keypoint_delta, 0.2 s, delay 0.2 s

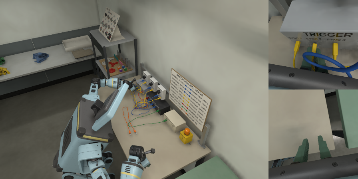R 36 1165 646, 31 94 16, 45 0 -89, 25. L -34 1272 1613, 49 68 55, 40 38 -83, 9. Base. Camera 1310, -3 63 78, 100 4 0

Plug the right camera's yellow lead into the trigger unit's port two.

R502500501499501500499501500 L505502504500493509507500494 B500500500
